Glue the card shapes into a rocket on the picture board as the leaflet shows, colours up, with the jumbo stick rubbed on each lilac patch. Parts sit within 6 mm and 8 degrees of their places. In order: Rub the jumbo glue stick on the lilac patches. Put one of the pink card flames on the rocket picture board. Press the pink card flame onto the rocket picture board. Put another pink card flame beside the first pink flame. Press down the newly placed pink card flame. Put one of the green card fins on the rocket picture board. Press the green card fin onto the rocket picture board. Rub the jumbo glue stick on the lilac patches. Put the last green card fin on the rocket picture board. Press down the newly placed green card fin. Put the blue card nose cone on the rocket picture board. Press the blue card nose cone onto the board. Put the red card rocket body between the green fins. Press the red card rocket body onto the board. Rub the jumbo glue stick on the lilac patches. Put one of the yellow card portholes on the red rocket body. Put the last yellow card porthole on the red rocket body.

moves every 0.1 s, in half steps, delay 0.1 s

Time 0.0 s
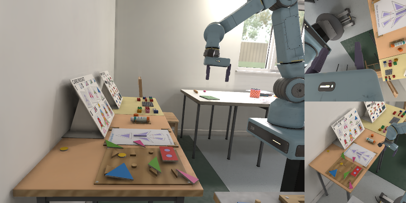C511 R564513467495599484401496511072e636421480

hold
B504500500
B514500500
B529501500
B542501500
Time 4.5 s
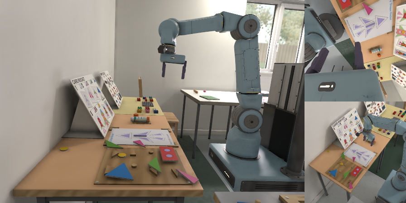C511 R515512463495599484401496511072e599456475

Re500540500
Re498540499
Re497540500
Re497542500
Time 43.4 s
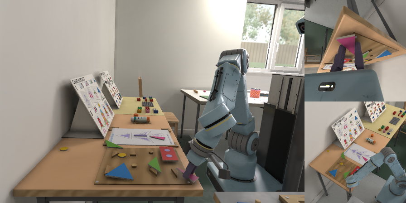C511 R532582389470594514438492422024e579493445

R487472574502482494500
R482478599503472493500
R480484612505464491500
R478488621503460490500
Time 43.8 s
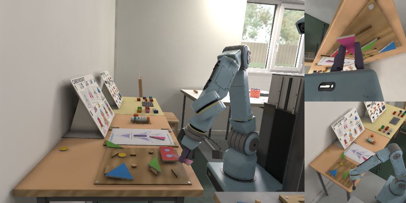C511 R529576404471595511449494414024e586488456

R478492621503458490500
R479496616505458491500
R479500609503460493500
R479502609503460493500
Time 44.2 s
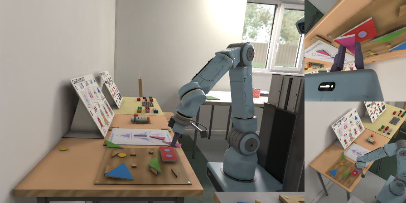C511 R524575429475597505477499403024e594484468

R482502606502460494500
R481504607502460494500
R481506607501462496500
R479510609501462496500
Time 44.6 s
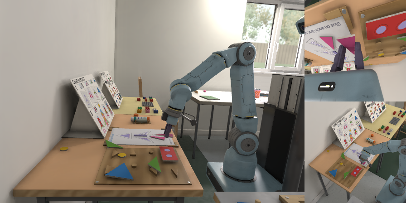C511 R519575455480598499510501400024e597483475

R482512606501464496500
R482516593501470498500
R487518574501480498500
R492518548501490498500
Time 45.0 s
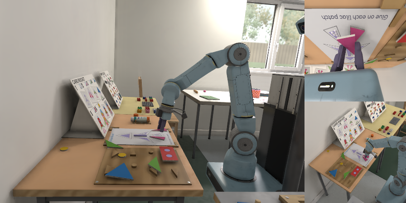C511 R515578475483598494532500405024e593484479

R496512525500496500500
hold
hold
hold
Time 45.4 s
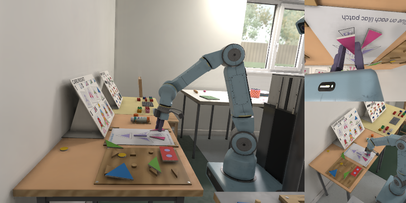C511 R514580482483598494536500407024e590485482

hold
R500508500
R500514500499498502500
R500516500
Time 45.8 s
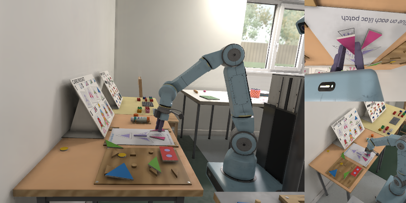C511 R514581482483598494536500407024e590485482

R497514500499500502500
R498514499499500502500
R500514500
hold
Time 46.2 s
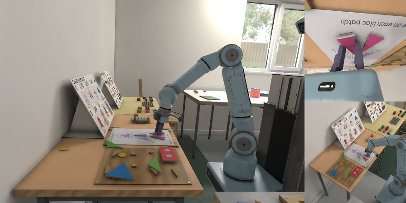C511 R514585482482598493537500407024e588486483

R500504500
R500502500
hold
hold
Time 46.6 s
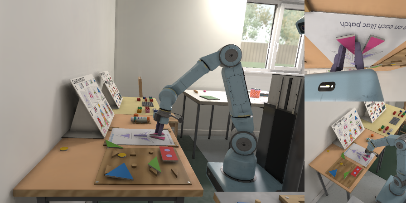C511 R514586482482598493537500407024e588486483

hold
R500500500500500500510
R500500500500500500508
hold
hold
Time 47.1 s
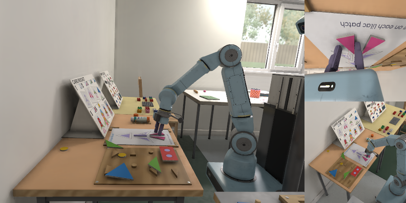C511 R514586482482598493537500407034e588486483

R500496500
R501488498
R495484506502500501500
R485488522506500502500
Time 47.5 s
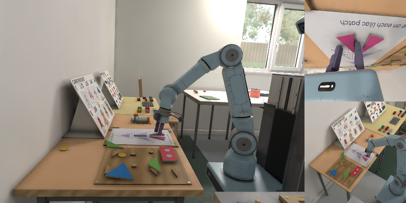C511 R514584482482598493537500407032e588486483

R484498526509500502500
R490504515
R498508506
R500512503
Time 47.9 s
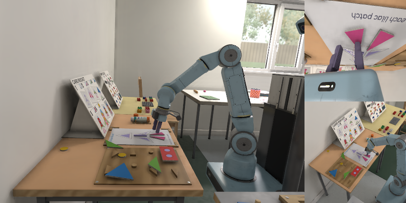C511 R511583486481598497537504407032e587486483

R500512500
hold
hold
R501492498500500500504
R500478497499500502500
